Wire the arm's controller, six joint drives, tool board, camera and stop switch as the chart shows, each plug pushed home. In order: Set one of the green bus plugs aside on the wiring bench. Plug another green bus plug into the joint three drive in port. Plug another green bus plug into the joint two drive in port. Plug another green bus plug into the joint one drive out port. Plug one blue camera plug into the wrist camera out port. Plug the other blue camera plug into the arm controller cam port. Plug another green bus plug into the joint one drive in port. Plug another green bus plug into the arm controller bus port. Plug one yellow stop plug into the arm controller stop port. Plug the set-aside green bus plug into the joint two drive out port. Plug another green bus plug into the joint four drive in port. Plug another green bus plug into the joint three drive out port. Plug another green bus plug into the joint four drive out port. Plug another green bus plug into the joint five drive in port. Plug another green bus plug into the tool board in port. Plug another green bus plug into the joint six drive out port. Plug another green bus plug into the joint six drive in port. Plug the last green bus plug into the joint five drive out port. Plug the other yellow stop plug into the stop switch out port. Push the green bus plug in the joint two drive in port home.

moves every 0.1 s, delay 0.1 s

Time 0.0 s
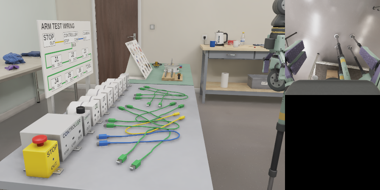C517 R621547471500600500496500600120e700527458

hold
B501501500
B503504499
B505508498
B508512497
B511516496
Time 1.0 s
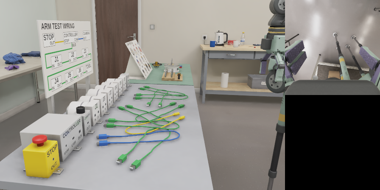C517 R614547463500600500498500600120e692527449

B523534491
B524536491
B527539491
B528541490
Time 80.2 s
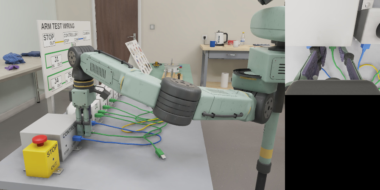C517 R451587444499600500515500599030e519544386

R516478500500501500500
R530474502500503500500
R541478509500510500500
R545484521500520500500e509493493
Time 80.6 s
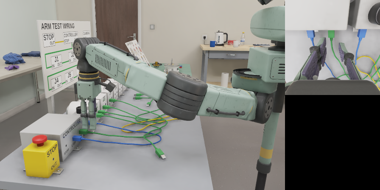C517 R458579444499600500517500599030e523539383

R545490532500530499500e502495500
R545493538500537499500e497496505
R544496539500541499500e497489509
R544497540500544499500e494490512
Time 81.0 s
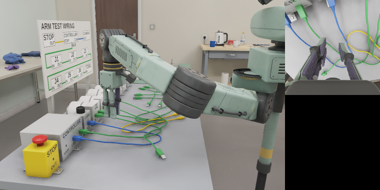C517 R479574457498600501558500582030e525536383

R545498541500548499500e487499516
R545500541500550499500e481508519
R544503540500550499500e482503521
R544504539500549499500e485494525
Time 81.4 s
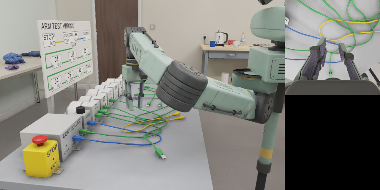C517 R495573471499600500593501536030e521536388

R544503540500549499500e482496529
R545504540500549499500e478503536
R543505539500544499500e476508540
R543507539500540499500e478506544
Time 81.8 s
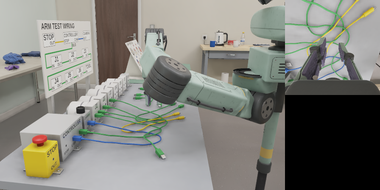C517 R513575488500600500595500467030e513534400

R541510537501534499500
R536513531501527500500
R529514525501521500500
R521513519500516500500
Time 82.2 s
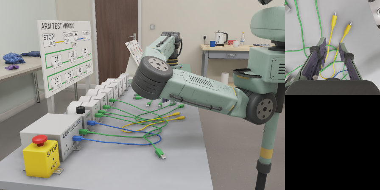C517 R529579502500600500567500426030e505537418

R513509512500510499500
R505504506
hold
R500500500
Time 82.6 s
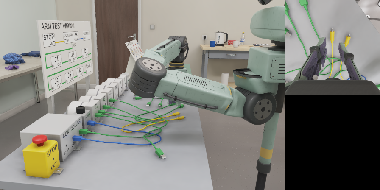C517 R536583508500600499555500416030e503539426

hold
R500504500
R500512500e499504498
R500520500e499505498
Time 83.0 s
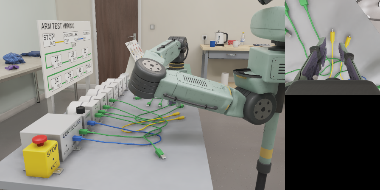C517 R536584508500600500555500416030e503539426

R500524500
R500524500
R501519500
R501512500
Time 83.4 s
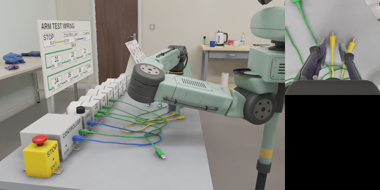C517 R536593508500600500555500416030e502543425

hold
hold
hold
R500500500500500500470
hold
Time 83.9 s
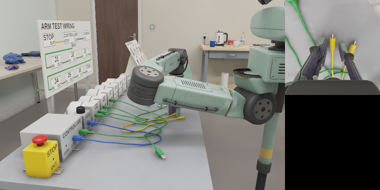C517 R536595508500600500555500416030e501544425

hold
hold
hold
hold
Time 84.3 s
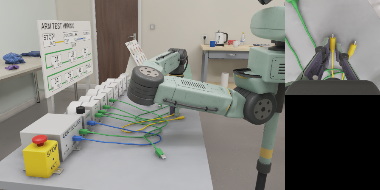C517 R536595508500600500555500416013e501544425

hold
hold
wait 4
R499500500
hold
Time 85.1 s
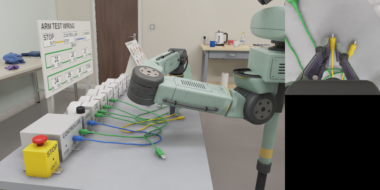C517 R536595508500600500555500416012e501544425

hold
hold
R498492497500497500500
R495482493500493500500
R488474484500487500500
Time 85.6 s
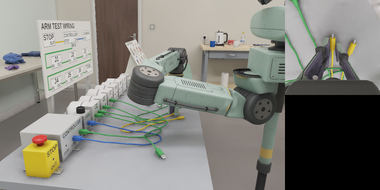C517 R535593507500600500557500418012e502544425

R481471474500482500500e513485466
R476471466500481500500e517486457
R473472462500481500500
R470476458499478500500
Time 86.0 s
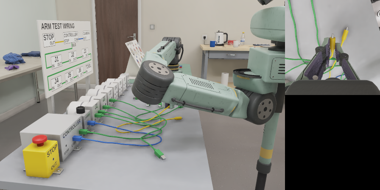C517 R527582496500600501575501434012e506539412

R469481457499475500500
R469486456499471500500e526496458
R469491456499469500500e528495461
R468495456499466500500e529496463
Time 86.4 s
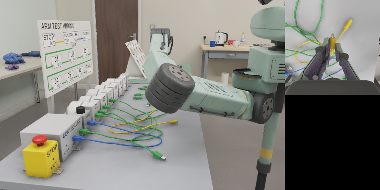C517 R515574479500600501594500466012e516538393

R466498454499464500500e530497466
R467500455499464500500e529497470
R467500454499463501500e529496474
R468500454499463501500e527496478
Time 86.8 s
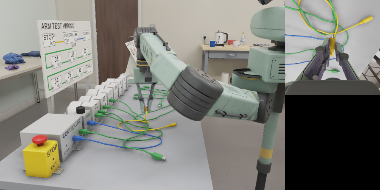C517 R501573460501600501599499517012e528537379

R468500455499464501500e524496482
R468501455499465500500e520496486
R468503456499466500500e517496489
R467505455500466501500e515498491
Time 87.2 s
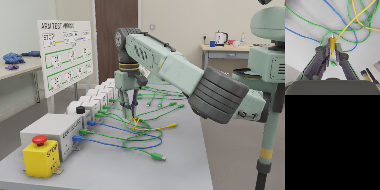C517 R488574441501600500578499563012e538536371

R467507456500468501500e512499493
R467511457499470501500e506502495
R466514461499473500500e500504498
R461519470499476500500e491505504
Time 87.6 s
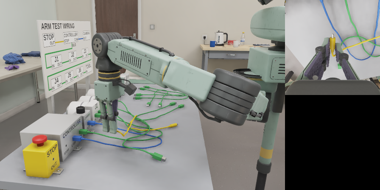C517 R474577423501600500542499591012e543536368

R457521482499479501500
R460520495499485501500
R465516502499490501500
R474510505
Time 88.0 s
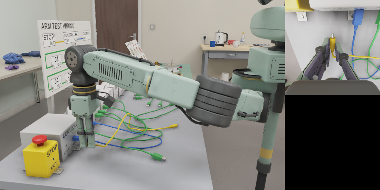C517 R458585416501600500516499599012e536539371

R482505505
R491502504
hold
hold
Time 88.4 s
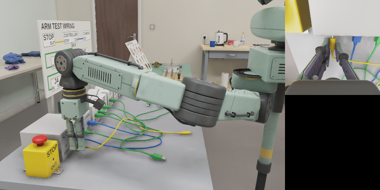C517 R452587417501600500514500599012e530541376

R500500500
hold
hold
R498500501
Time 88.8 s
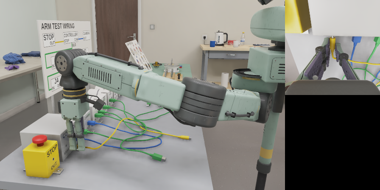C517 R452587417500600500514500599012e530541376

R496501502500499500500e498497503
R494501502
R493500501
R493500501
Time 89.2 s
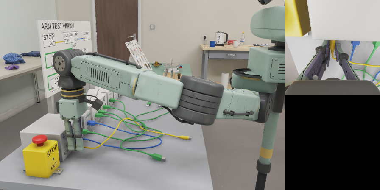C517 R449587418501600500513500599012e528540377

R494500501
R493501501
R492501501
R491501502
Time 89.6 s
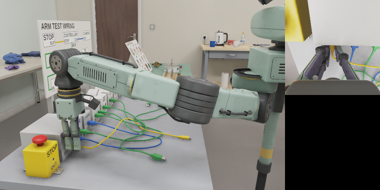C517 R448587418501600500513500599012e527540378

R489501502
R489501502
hold
R494501501
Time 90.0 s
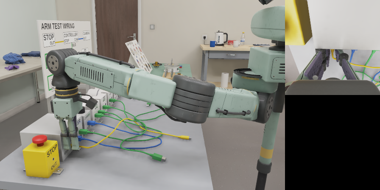C517 R447587418502600500513500599012e525541380

R497501501
R499501500
R500501500
R500501500
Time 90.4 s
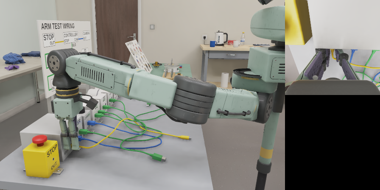C517 R447587418501600500513500599012e526541379

hold
hold
R500501500500500500518
hold
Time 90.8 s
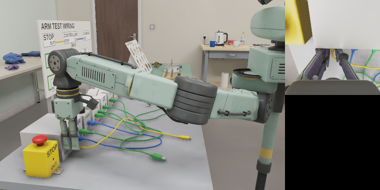C517 R447587418500600500513500599013e526541379

hold
hold
hold
hold
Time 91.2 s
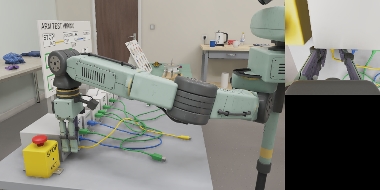C517 R447587418500600500513500599030e527541379

R501498500
R503491500
R508483499e506489498
R520477497500499500500e515485492
R532476496500495500500e524484485
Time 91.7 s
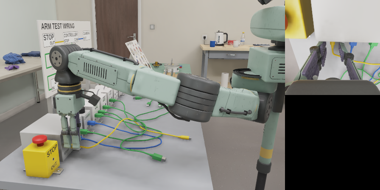C517 R449583418500600500513500599030e528539378

R541481497501480500500e530485481
R546486498501466500500e536483480
R546492500500457499500e536483483
R542496501500454499500e535482487
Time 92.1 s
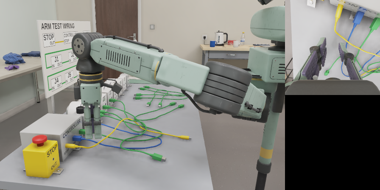C517 R466576417499600500480500598030e540532371

R539500501500454499500e530490488
R537501501501454499500e528497487
R536501501501454499500e525503487
R537502501501453499500e526504487
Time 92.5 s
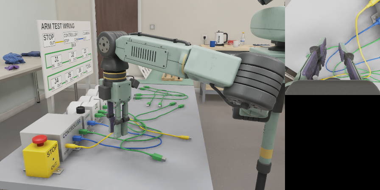C517 R482575417500600500425500566030e553528366

R537504501500454499500e528499490
R537504501500456499500e526503490
R537505501500460499500e529502490
R534505501501468500500
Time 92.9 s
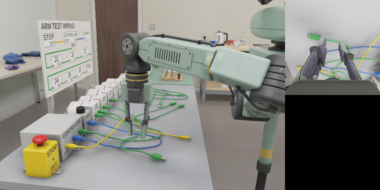C517 R497577418500600500400500508030e565528361

R529504500500476500500
R522503500500484499500
R511502501
hold
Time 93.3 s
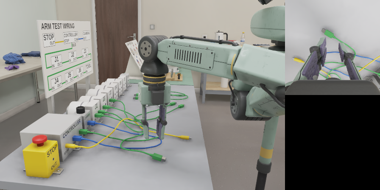C517 R508578418500600500403500477030e576527359

R500500500
hold
hold
R500500499 B500499500
R500500498 B500498500
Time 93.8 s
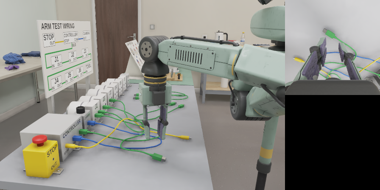C517 R508578418500600500403500478030e576527359

R499500497 B500497500
R499500496 B500496500
R499500495 B500495500
R499500494 B500494500
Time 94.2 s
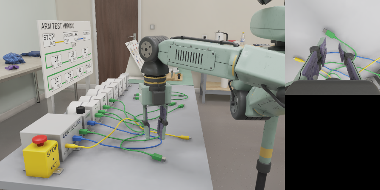C517 R508578418500600500403500478030e577527360

R499500493500499500500 B500493500
R499500492 B500492500
R499500491 B500491500
R498500490 B500490500
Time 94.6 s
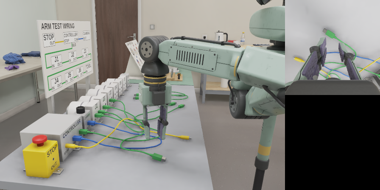C517 R508578418500600500403500477030e579528362

R498500490 B500489500
R498500489 B500488500
R498500488 B500488500
R498500486 B500487500
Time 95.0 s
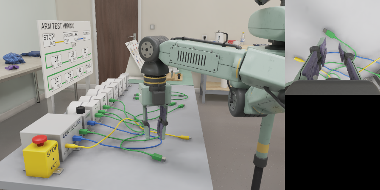C517 R508578418500600500403500477030e581530366

R498500485 B500486500
R498500485e507501499 B500485500
R497500485 B500484500
R497500484 B500484500
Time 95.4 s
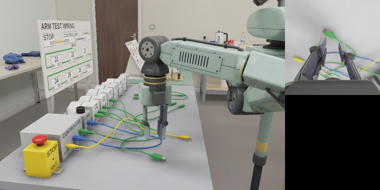C517 R508578418500600500403500477030e584531370

R498500484 B500484500
R498500483 B500483500
R497500483 B500482500
R497500484 B500482500
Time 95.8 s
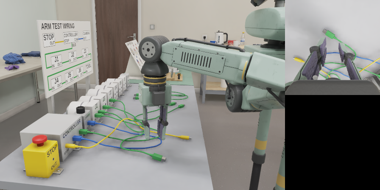C517 R508578417500600500403500477030e587533376

R497500483 B500482500
R497500481 B500482500
R497500482 B499482500
R498500483 B499482500
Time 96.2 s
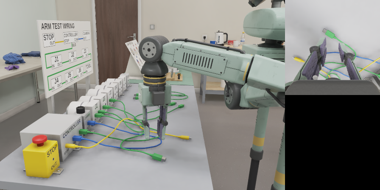C517 R508578418500600500403500477030e590534383

R498500482e504500500 B500482500
R497500481e504500500 B500482500
R496500482e503500500 B500482500
R497500483 B500482500
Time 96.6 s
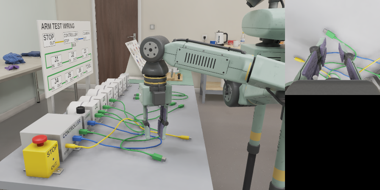C517 R508578418500600500403500477030e592535390

R498500483 B500483500
R497500484 B500483500
R498500484 B500484500
R498500484 B500484500
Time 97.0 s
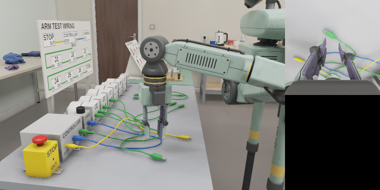C517 R508578418500600500403500477030e594536397

R498500485 B500484500
R497500485 B500485500
R497500486 B500486500
R498500487 B500487500
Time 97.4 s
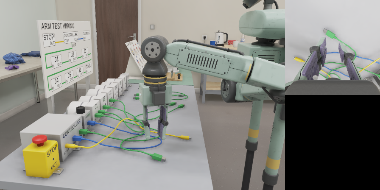C517 R509578418500600500403500477030e595538403

R498501487 B500487500
R498500489 B500488500
R498500490 B500489499
R499500490e501497501 B500490500
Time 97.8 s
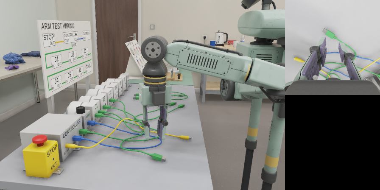C517 R508578418500600500403500477030e595539409

R499500491 B500491500
R499500492 B500492500
R499500493 B500493500
R499500494 B500494500
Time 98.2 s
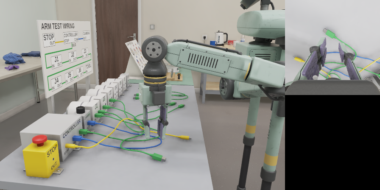C517 R508578418500600500403500477030e596538412

R499500496 B500495500
R499500497 B500496500
R500500497
R500500498
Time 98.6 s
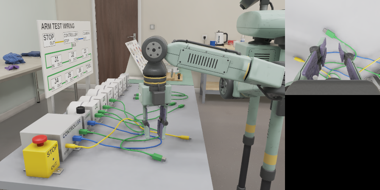C517 R508578418500600500403500477030e596538414

B500500500
hold
hold
R500502500500493500500
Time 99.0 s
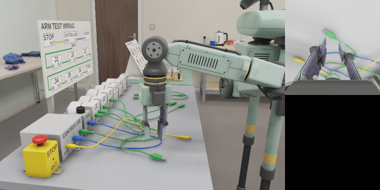C517 R508578418500600500403500477030e596538414

R500504500500484500500
R500505501500474500500
R500506501500466500500e503493502
R500506500500465500500e504491503
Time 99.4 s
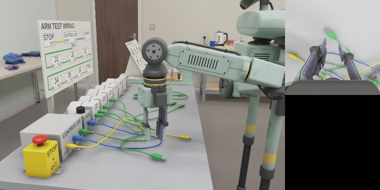C517 R508580418500600500409500458030e596538414

R501506500500467500500
R501505501500474500500
R500504500500481500500
R500502500500489500500
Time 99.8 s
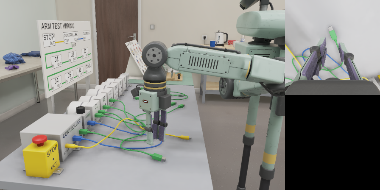C517 R509582418500600500438500422030e598535415

hold
hold
hold
R500503499501497502500
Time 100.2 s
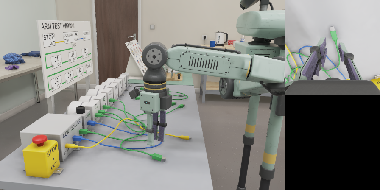C517 R509583418500600500446500416030e598535415

R501507497502494504500
R502509496503491505500
R502509497503488506500
R502509497503487507500e518507499
